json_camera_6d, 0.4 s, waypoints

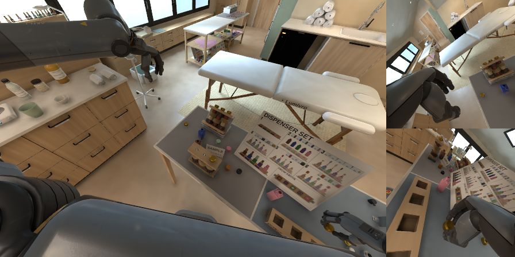R 542 391 505, 0 61 79, -42 -72 55, 21, tips 17 29 123, 25 67 125, 6 65 124, -13 42 57. L -157 -218 523, 0 61 79, -41 72 -56, 41, tips 17 -18 123, 26 -75 124, 6 -75 124, -13 -40 67. Base. Camera 1576, 0 -61 -79
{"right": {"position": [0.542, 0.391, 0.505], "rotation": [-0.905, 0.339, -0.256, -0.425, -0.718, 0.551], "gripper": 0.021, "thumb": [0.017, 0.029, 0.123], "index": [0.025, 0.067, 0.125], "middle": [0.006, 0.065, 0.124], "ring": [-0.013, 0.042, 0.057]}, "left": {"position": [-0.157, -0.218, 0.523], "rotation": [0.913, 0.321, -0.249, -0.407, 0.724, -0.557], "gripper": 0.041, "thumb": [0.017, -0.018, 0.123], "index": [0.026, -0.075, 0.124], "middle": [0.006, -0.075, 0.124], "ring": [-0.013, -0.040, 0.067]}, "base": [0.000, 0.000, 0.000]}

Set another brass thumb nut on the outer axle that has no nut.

{"right": {"position": [0.460, 0.289, 0.509], "rotation": [-0.625, 0.624, -0.470, -0.781, -0.498, 0.378], "gripper": 0.006, "thumb": [0.018, 0.040, 0.120], "index": [0.024, 0.061, 0.123], "middle": [0.006, 0.061, 0.123], "ring": [-0.013, 0.041, 0.057]}, "left": {"position": [-0.157, -0.219, 0.523], "rotation": [0.913, 0.321, -0.250, -0.407, 0.724, -0.557], "gripper": 0.041, "thumb": [0.017, -0.018, 0.123], "index": [0.026, -0.076, 0.124], "middle": [0.006, -0.076, 0.124], "ring": [-0.013, -0.040, 0.066]}, "base": [0.000, 0.000, 0.000]}
